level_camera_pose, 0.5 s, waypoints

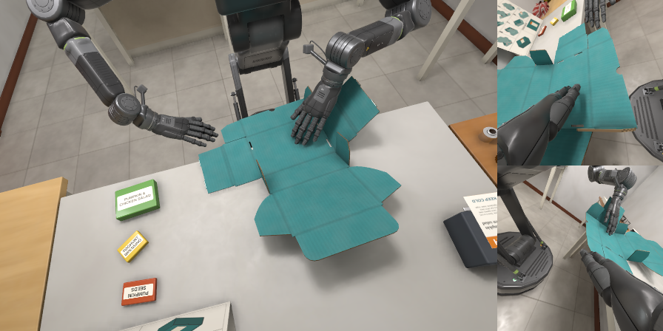R -296 685 491, 5 100 0, 100 -5 3, 29, tips 55 104 74, 27 143 97, 4 153 103, -17 145 97, -40 122 87. L 135 655 518, 16 98 14, 68 -21 70, 30, tips 55 -104 74, 27 -144 97, 4 -154 101, -18 -146 97, -40 -123 86. Base. Camera 1467, -11 87 48, 99 12 0
R426671373505600500600495503029t500500500i500500500m500500500r500500500l500500500 L534664380516598514568479570030t500500500i500500500m500500500r500500500l500500500 B500500500

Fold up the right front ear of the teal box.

R436668376505600500600495503029t501500501l500502498 L535667381522595522566469568015i500500499m500528522r500499499
